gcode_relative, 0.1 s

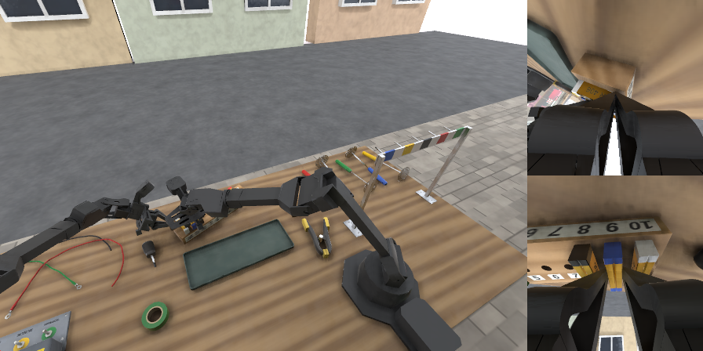R 483 -18 855, 48 16 -86, -32 95 -1, 15. L 499 38 849, -12 -78 -61, 91 15 -38, 0. Camera -83 -35 1478, 70 -32 -64, -42 -91 0

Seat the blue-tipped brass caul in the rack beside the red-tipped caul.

T1 G91 G1 X0.0 Y0.3 Z11.5 A-0.2 B0.1 C0.3 S4.6
